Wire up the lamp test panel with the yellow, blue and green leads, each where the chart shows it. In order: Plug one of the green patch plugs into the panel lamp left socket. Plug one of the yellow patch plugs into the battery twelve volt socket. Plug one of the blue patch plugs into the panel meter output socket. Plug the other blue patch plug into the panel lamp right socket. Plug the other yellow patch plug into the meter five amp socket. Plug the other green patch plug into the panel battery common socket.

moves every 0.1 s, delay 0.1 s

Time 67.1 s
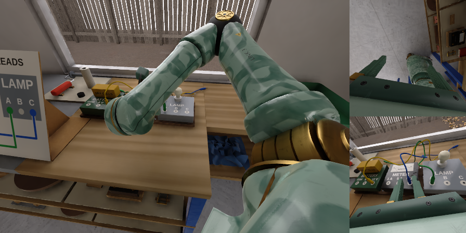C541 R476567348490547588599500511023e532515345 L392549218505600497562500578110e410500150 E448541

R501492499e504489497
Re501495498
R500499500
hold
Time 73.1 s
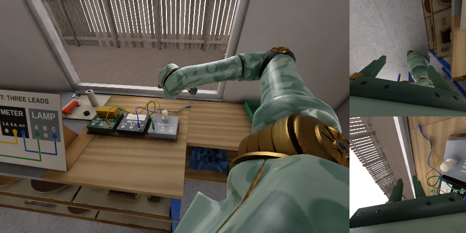C541 R495579390488554583492583445026e573538347 L376551230505600496562500578110e400504165 E448541

R514506513505513511500
R514506513505513511500
R515506513504514511500
R514506513504514510500
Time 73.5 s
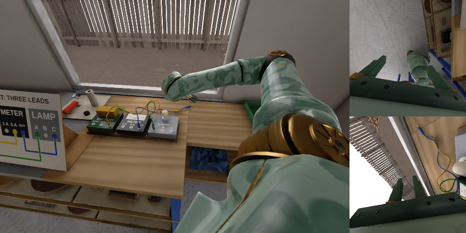C541 R501582396497546589467583455026e573540347 L376551230505600496562500578110e400504165 E448541

R514506512504515510500
R513506511504515510500
R513506511504515510500
R513507510503515510500
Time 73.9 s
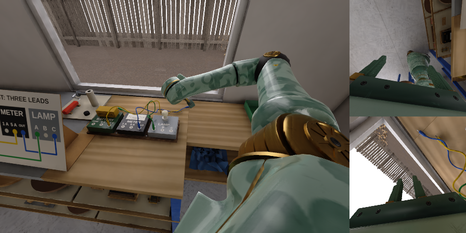C541 R507585401510541591446579470026e571541348 L376551230505600496562500578110e400504165 E448541

R513507510502514510500
R512508509502514510500
R512508509502515510500
R511507509501515510500
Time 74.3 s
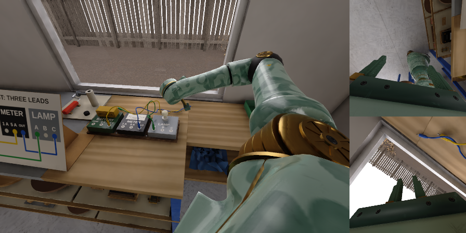C541 R513589407525540588428569489026e566541350 L376551230505600496562500578110e400504165 E448541

R510508508501515510500
R510508507501515510500
R510508507500515510500
R510509507499515510500
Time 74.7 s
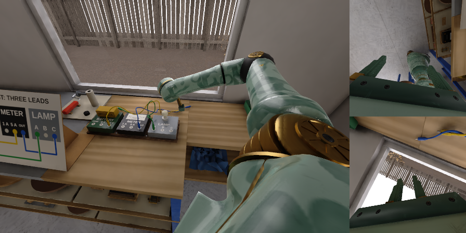C541 R517592410537543582419559506026e562541351 L376551230505600496562500578110e400504165 E448541

R509509507499515510500
R508509506499514511500
R507509506499514511500
R507510505499514511500
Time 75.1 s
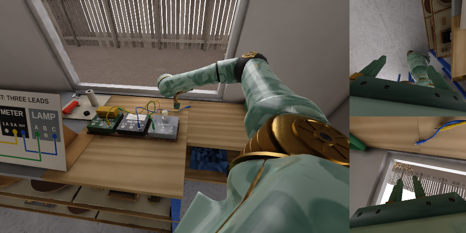C541 R521596413548551572414546525026e559542352 L376551230505600496562500578110e400504165 E448541

R507510505499514512500
R507510505498514512500
R505510505498514512500
R504510505498513512500
